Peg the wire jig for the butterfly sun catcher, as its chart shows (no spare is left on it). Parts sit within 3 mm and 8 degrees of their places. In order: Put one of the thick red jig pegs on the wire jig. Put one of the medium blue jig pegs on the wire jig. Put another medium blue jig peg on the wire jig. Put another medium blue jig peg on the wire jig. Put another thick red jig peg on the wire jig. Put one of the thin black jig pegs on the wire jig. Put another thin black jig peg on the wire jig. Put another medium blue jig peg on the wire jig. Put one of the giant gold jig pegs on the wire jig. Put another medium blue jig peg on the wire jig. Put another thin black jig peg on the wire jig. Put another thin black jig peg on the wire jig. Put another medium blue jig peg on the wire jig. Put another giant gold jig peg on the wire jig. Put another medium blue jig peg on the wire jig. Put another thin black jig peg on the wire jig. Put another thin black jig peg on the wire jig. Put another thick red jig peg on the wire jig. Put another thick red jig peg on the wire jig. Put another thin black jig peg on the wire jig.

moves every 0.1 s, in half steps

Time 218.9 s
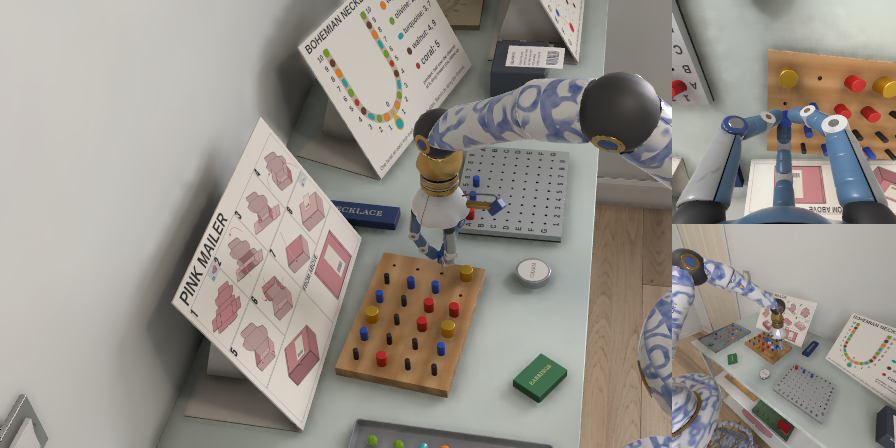C542 R513780539500600500431500428008t500490646i512507646m490506646e565677490

R522462564
R529478587e496504541
R534492595
R536500600
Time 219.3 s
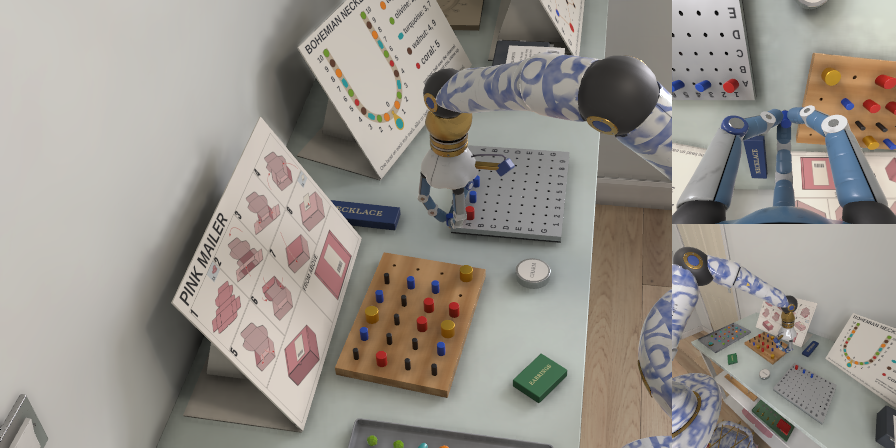C542 R518774556500600500431500428008t500490646i512507646m490506646e566677499

R537500601
R535500603501500499500
R536498600e494526562
R537500601e495530563
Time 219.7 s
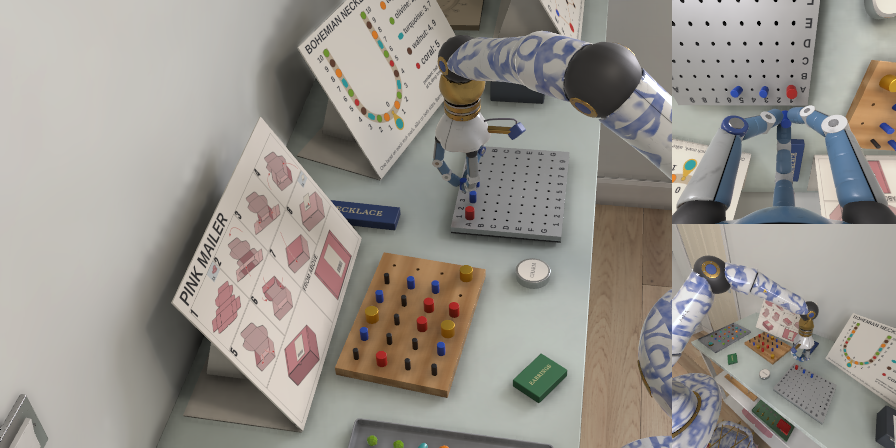C542 R526774578500600500431500428008t500490646i512507646m490506646e564681513

R536502600
R532506592
R528514579
R521526559
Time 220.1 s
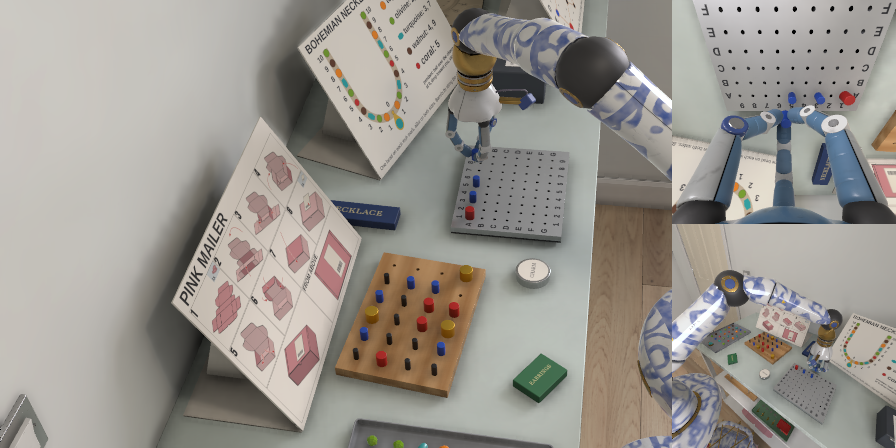C542 R533776599500600499431500428008t500490646i512507646m490506646e565689528

R513536539
R507536520
R501532507
R500522500
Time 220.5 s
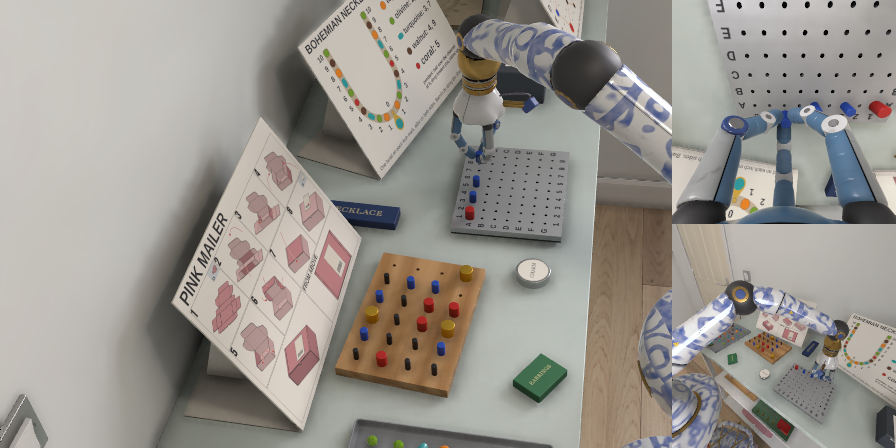C542 R535784604500600500431500428008t500490646i512507646m490506646e565694533

R500512500
hold
R500502500
hold
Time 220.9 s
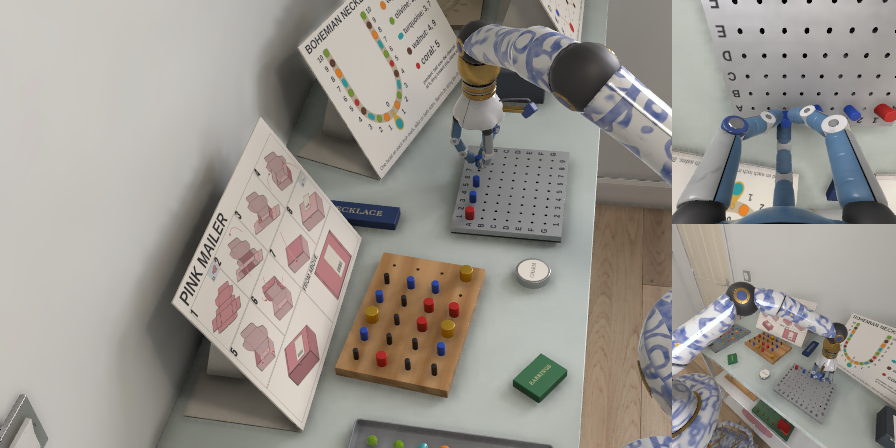C542 R535786604500600500431500428008t500490646i512507646m490506646e564694533

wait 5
R500502500
R500506500
R500508500i486494492m512493493
R500510500
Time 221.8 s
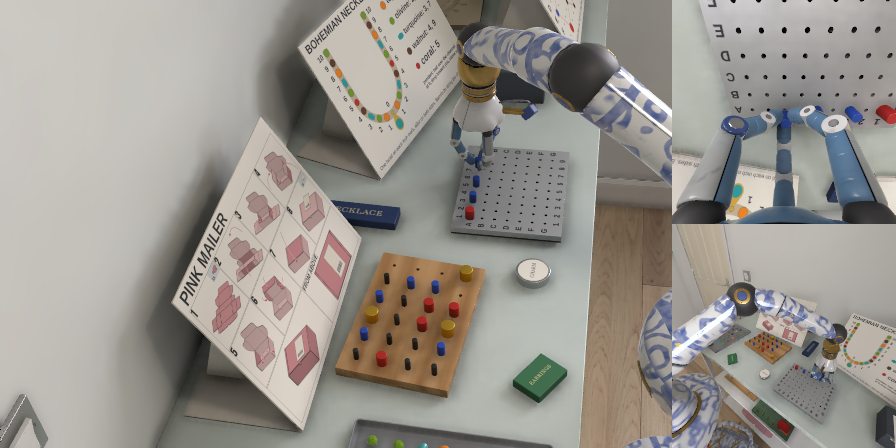C542 R535787604500600500431500428008t500490646i512507646m490506646e564695534

R500510500
R500510500e493508498
R500510500
R500508500
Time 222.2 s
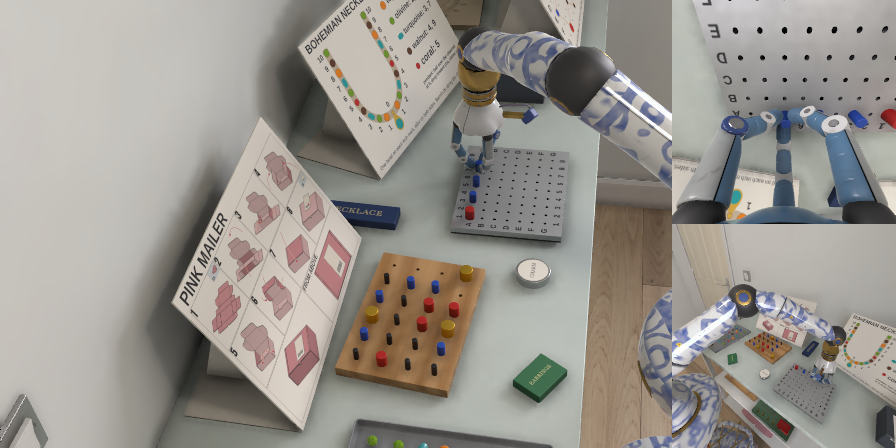C542 R535789604500600500431500428008t500490646i511507646m489506646e563696534

hold
R499502499
hold
hold
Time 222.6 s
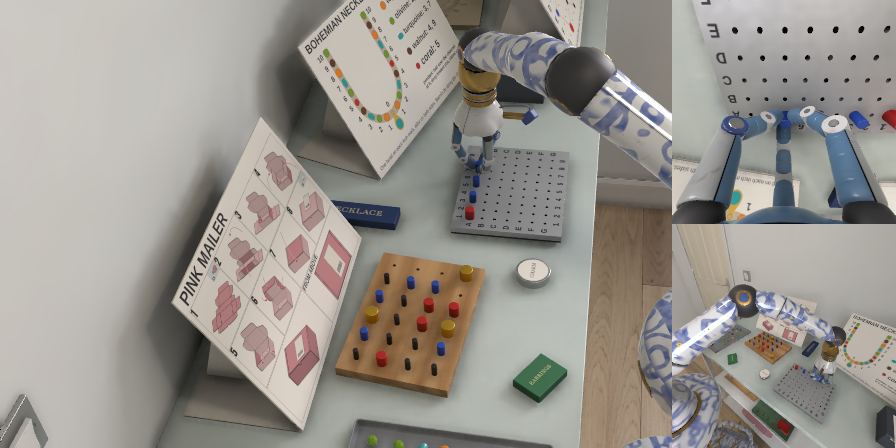C542 R535789604500600500431500428008t500490646i511507646m489506646e563696534

Rt500505498i494496497m507497497
R499500499t500499500i499500500m501500500
Ri501501500m499500500
Rt500499500i501501500m499501500
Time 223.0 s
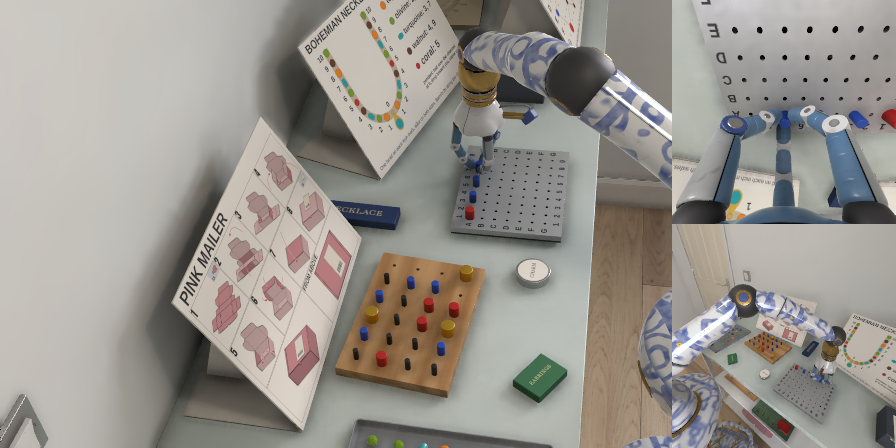C542 R535789604500600500431500428010t500488647i512507646m488506647e563696534

Rt500499499i502501499m498501499
R500498500t500498500i502501500m498502500
R500490500t500489500i508504500m493505500
R500480500t500487500i509505501m491506500
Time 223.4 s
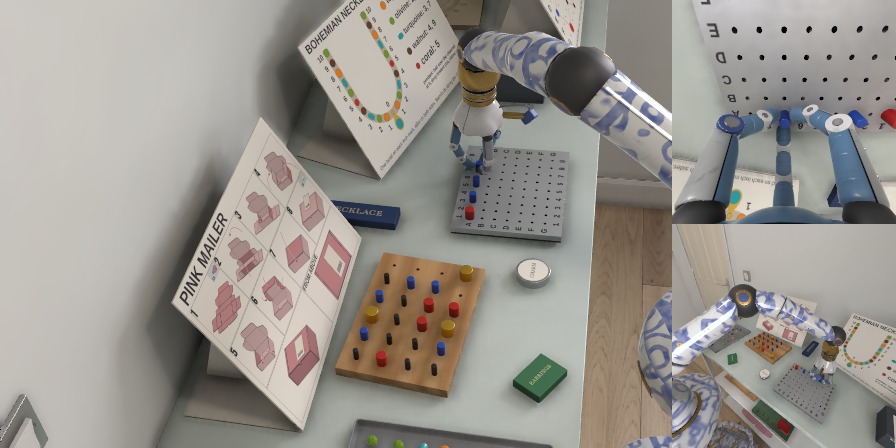C542 R535789604500600500431500428017t500485647i515509646m485508646e563696534

R500468500t500490500i507504501m493505500
R499456493
R495454467499498499500
R486460440499494499500
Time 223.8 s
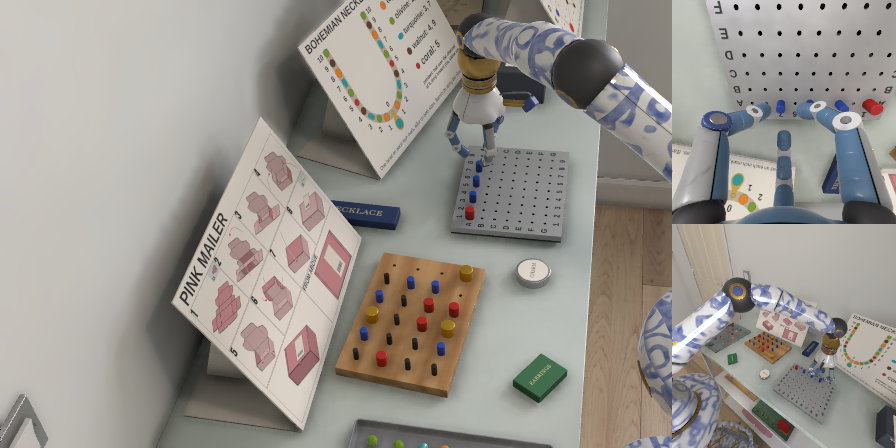C542 R534780601500600500431500427034t500475647i522513647m479513646e565691530

R482476417500490500500
R480492405500486500500e500458428
R477498400499484499500e501466429
R476500398499482499500e506468435
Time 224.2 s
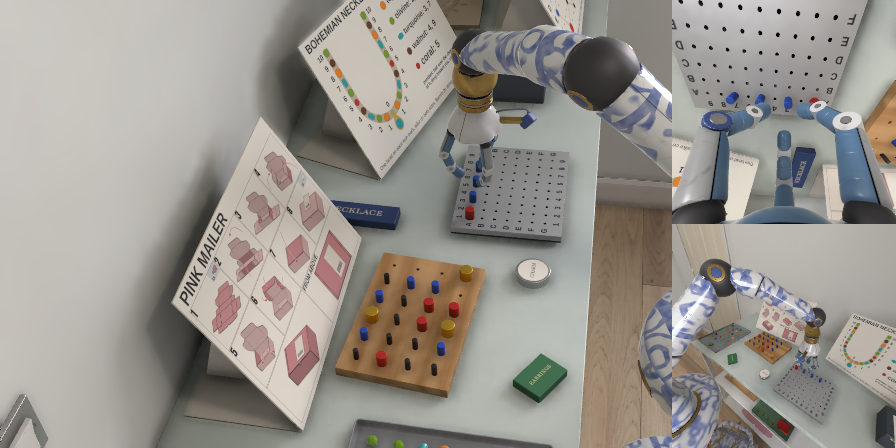C542 R530777581500600500439500421035t500475647i522513647m478513646e565681515

R476500398499480499500e510470440
R477500400499480499500e513472443
R477502400497480500500e516476446
R477500400497480500500
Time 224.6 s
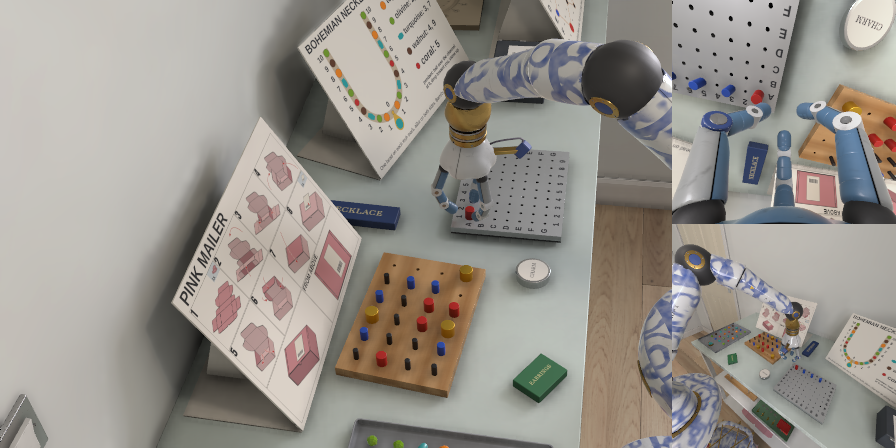C542 R525777559500600500451500413035t500475647i522513647m478513646e569674502

R477500400499480499500
R477500400500482500500
R477500400500484500500
R477500400499488499500e511490452
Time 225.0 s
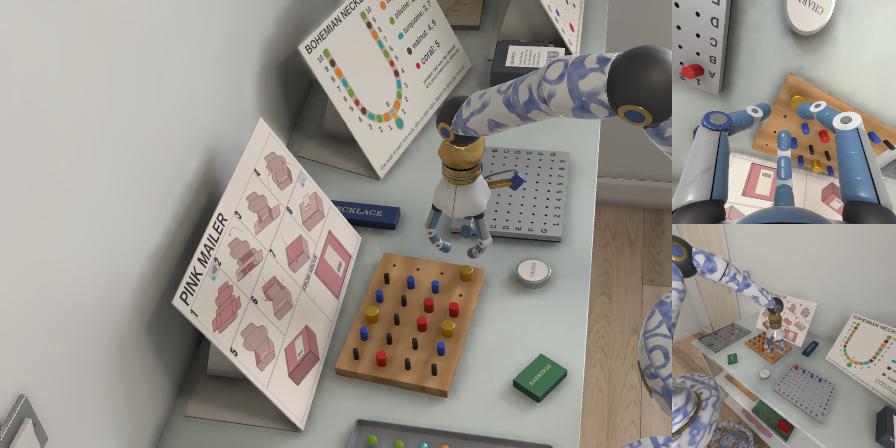C542 R520777537500600501464501407035t500475647i522513647m478513646e573670491

R477504405497492500500e507496454
R479510414
R485518433
R490524453
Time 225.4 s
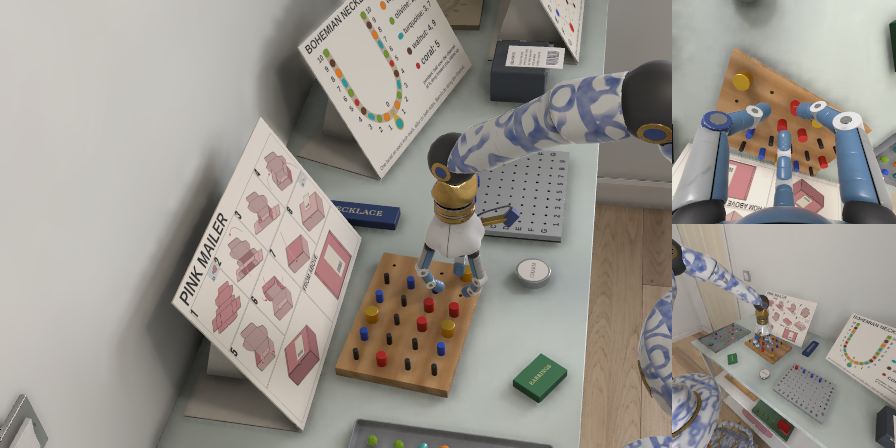C542 R516779518500600500467500405035t500475647i522513647m478513646e574670483

R494524476
R499518493
R500510500
R499504501500498500500
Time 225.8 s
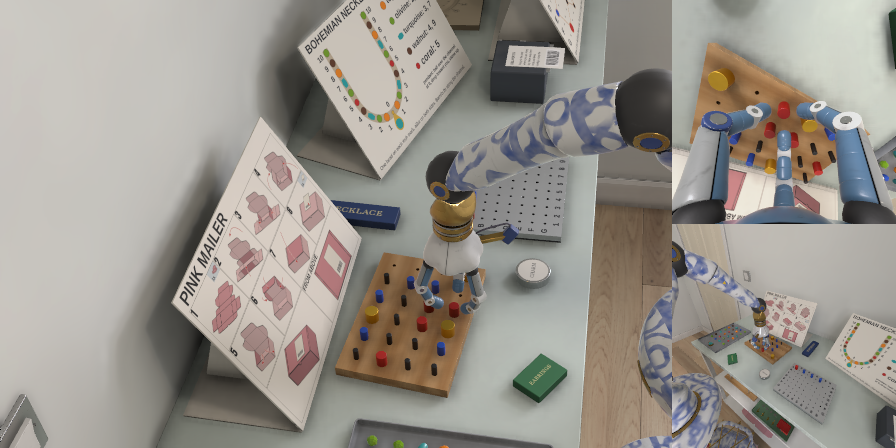C542 R516783515500600500467500406035t500475647i522513647m478513646e572672482

hold
hold
hold
R500512500t500505500i496497500m503498500
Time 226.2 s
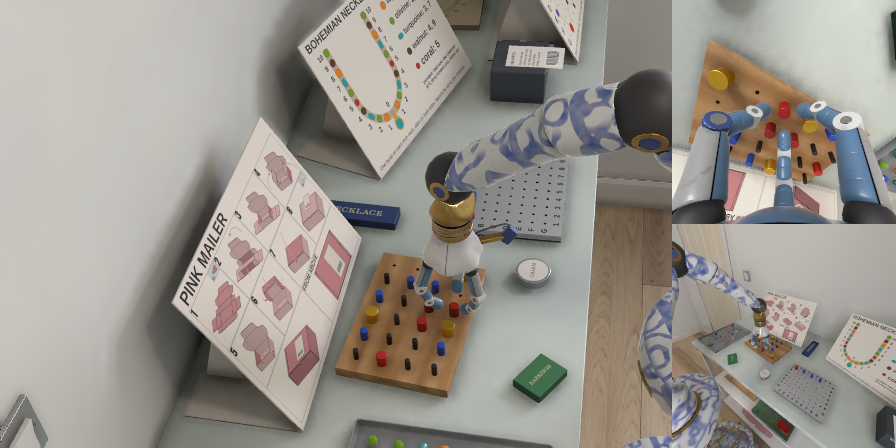C542 R515784515500600500468500405035t500475647i522513647m478513646e572672482

R500524500
R499522501t500505500i496497500m503498500
R500514500t500505500i495498500m504498500
R500506500t500505500i495498500m504498500
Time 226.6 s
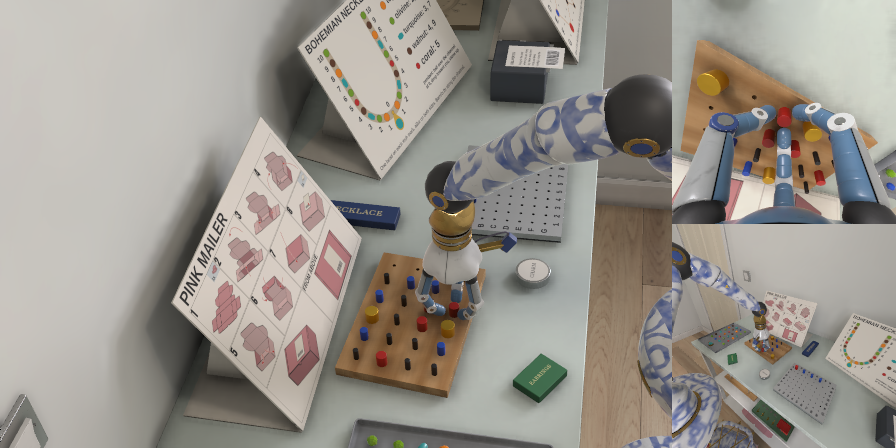C542 R515788515500600500468500405023t500482647i517510647m482510646e570674482

Rt500505500i495498500m504498500
Rt500505500i495497500m504498500
Rt500505500i495497500m504498500
Rt500499500i500499499m504497500
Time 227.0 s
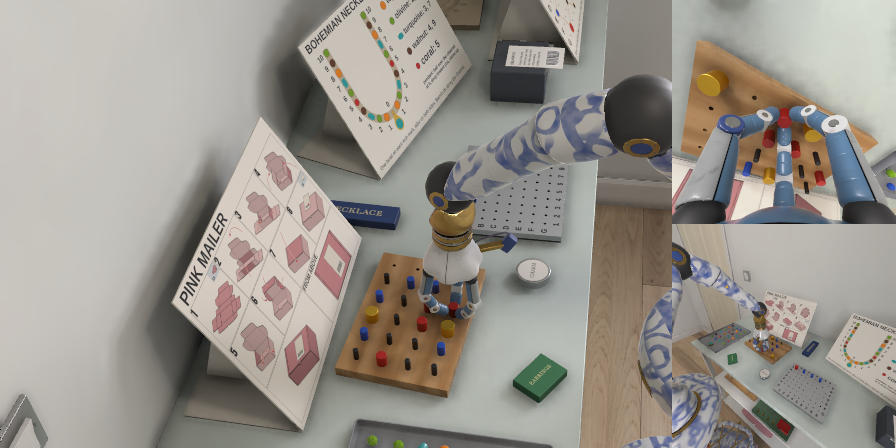C542 R515788515500600500468500405015t500486647i513508648m487508647e570674482

R500498500t500499499m504497500
R500488500t500504498i495496497m502498498
R500474500t500510496i489494495m506497496
R501460501t500511496i487493494m508496495
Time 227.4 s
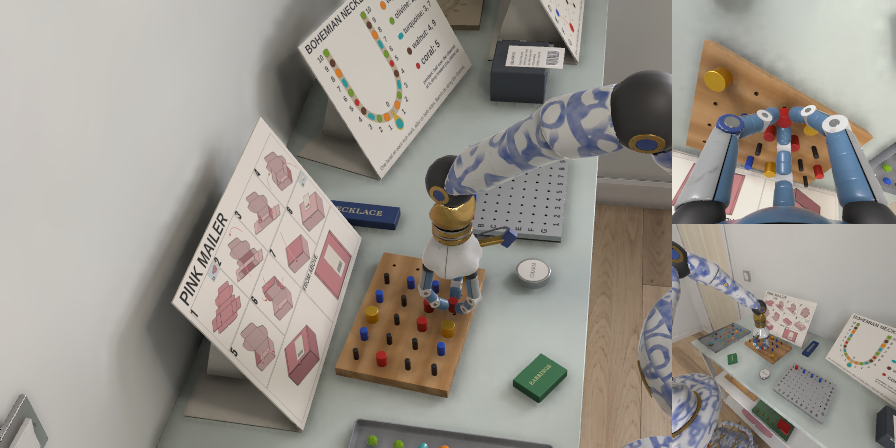C542 R515784515500600500468500405013t500486646i512508647m488507646e571672482

R504450507
R508450533500504500500
R513460563500506500500i489491494m510495495e510492520
R521478586500508500500m509495495e496500528
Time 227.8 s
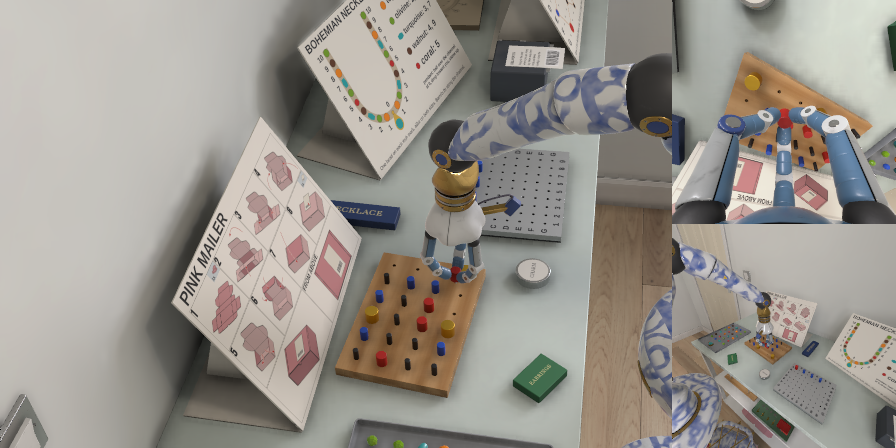C542 R517775525499600500465500406012t500487647i512508647m488507646e576669485

R523492598500510500500
R524498602501514499500i489492494
R524500602501516499500
R523500600500516500500
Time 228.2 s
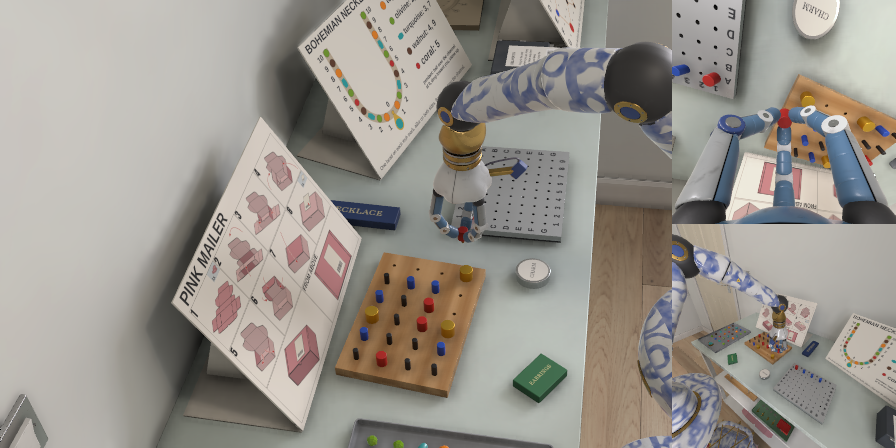C542 R522774547500600500455500411012t500487647i512508647m488507646e572671494

R524500602500518500500
R524500602501518499500e479524548
R524500602503518500500e479528548
R523500600501518501500e481528554
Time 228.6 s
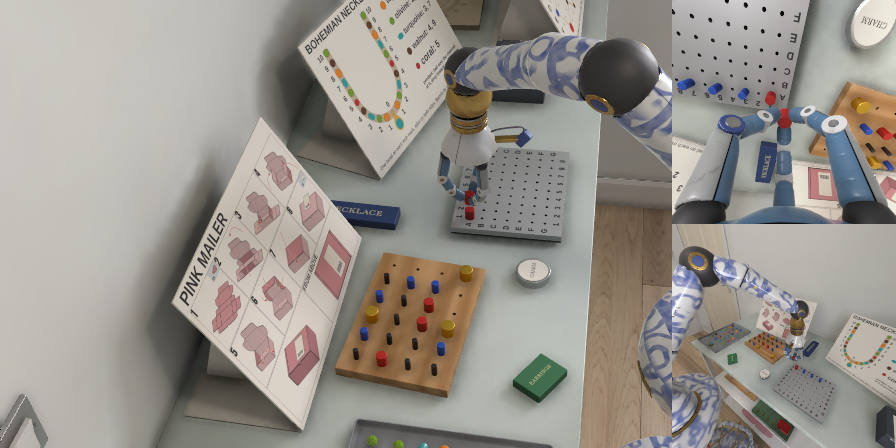C542 R527774569500600500443500418012t500487647i512508647m488507646e568676506

R524498602500516500500e487530560
R524498602501516499500e489534563
R524500602503516500500t500510496i488491494m510495495e494538565
R523500600501514501500t500511495i487490493m512494494e498540569
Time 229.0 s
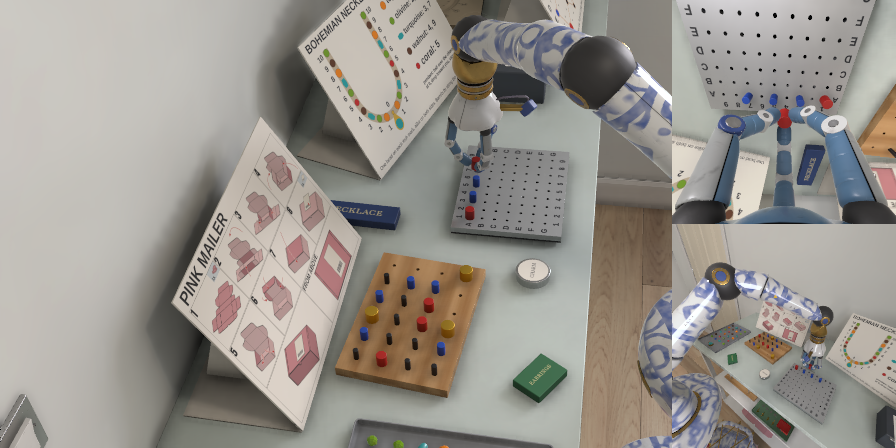C542 R532774592501600499434500425012t500487647i512508647m488507646e565684520

R523502600501510501500t500512494i486489491m513493493e502544574
R522508593501506501500e506546570
R518516580501504501500i485489491
R514526560i486489491
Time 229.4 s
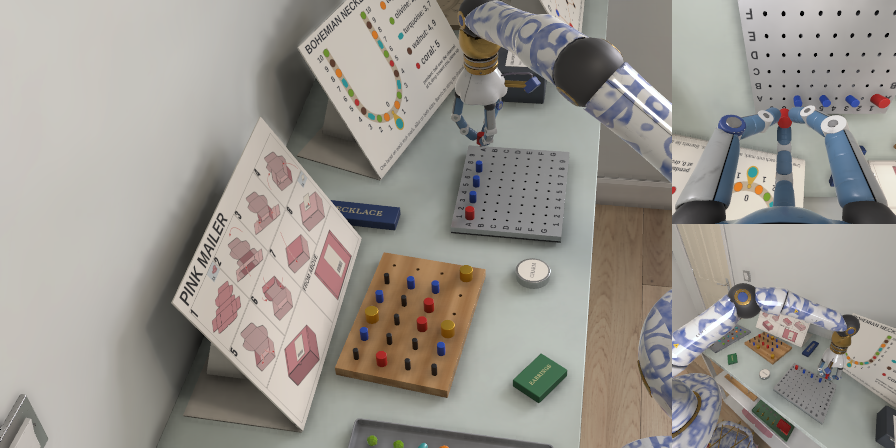C542 R537777611500600499431499428012t500487647i512508647m488507646e566695537

R508536539503500500500
R502536520
R500530506t500508496i490492494m509496495
R500520500
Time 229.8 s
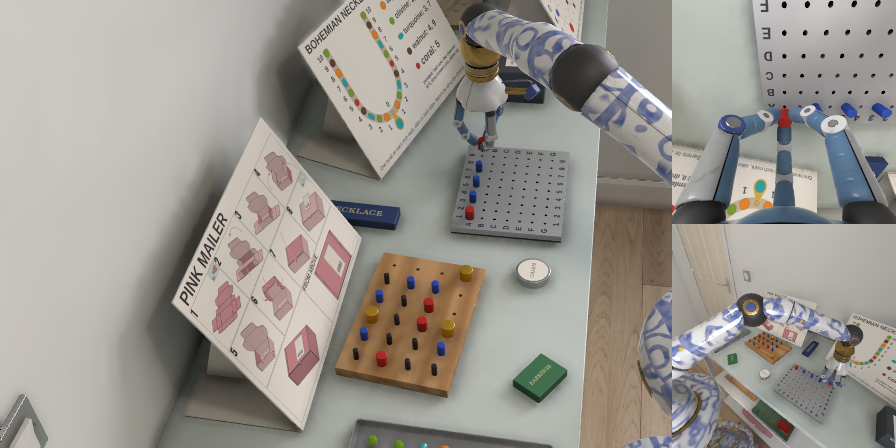C542 R537784615500600500431500428012t500487647i512508647m488507646e566700542

R499512499i490491494
Rm508496496
R500502500
hold
hold
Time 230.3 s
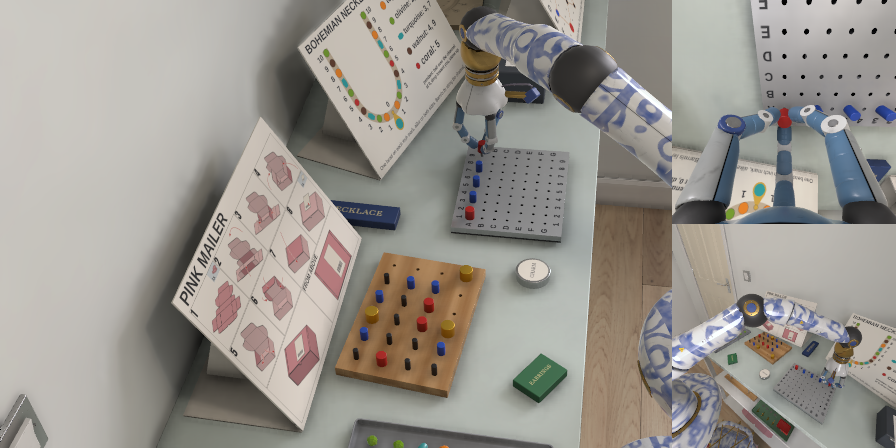C542 R537786615500600500431500428012t500487647i513507647m488507646e566701542

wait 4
R501500499
R501502499
R500506500
R500510500
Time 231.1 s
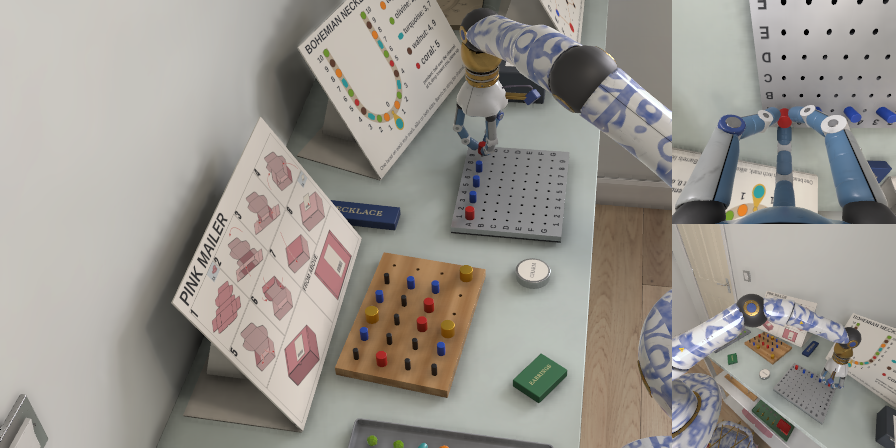C542 R537787615500600500431500428012t500487647i513507647m488507646e566701542

R500510500
R500510500
R500510500
R500508500
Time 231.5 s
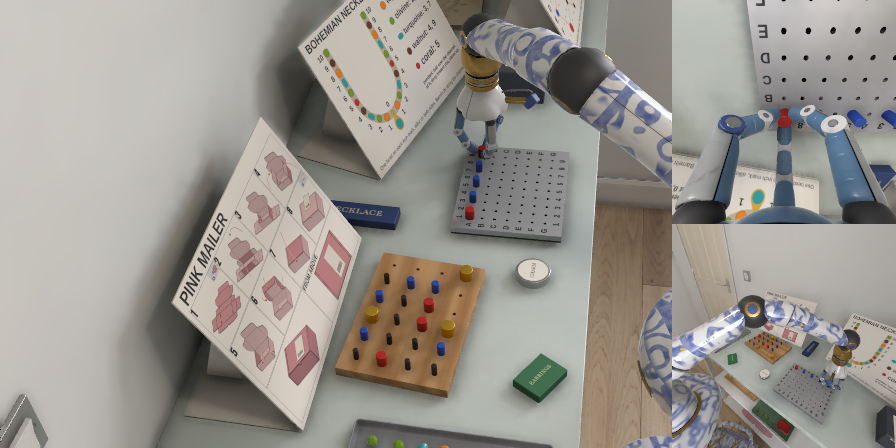C542 R537789615500600500431500428012t500487647i513507647m488507646e566702542

hold
hold
Rt500505498i494496497m504498498
R500500500t500500501i499500500m501500500
Rt500499500i501500500m499500500
